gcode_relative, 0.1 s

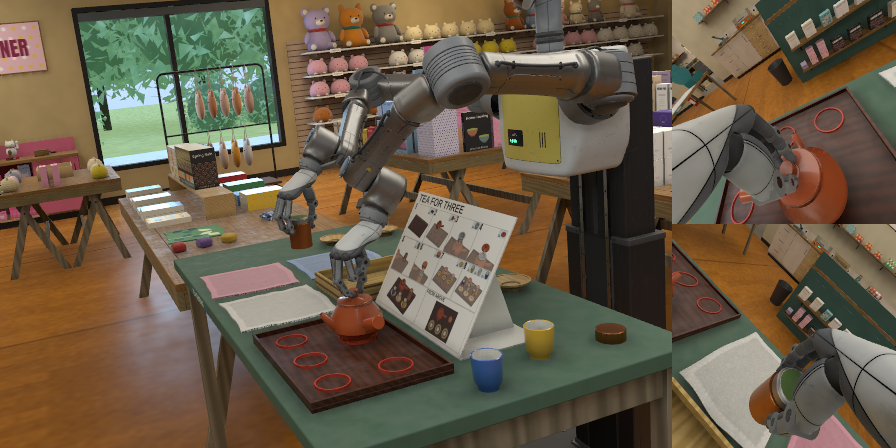R 619 -328 194, 1 0 -100, 96 26 0, 51, tips 13 16 134, 26 82 136, 7 85 136, -11 78 131. L 637 47 121, 0 0 -100, -96 -26 0, 12, tips 16 -33 134, 26 -61 136, 7 -61 135, -12 -47 60. Base. Camera 1165 1423 593, -34 -92 -21, -92 37 -11

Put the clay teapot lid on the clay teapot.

T1 G91 G1 X0.0 Y0.0 Z0.0 A0.0 B0.0 C0.0 S35.4
T2 G91 G1 X-0.4 Y-0.1 Z-0.9 A0.0 B0.0 C0.0 S0.0
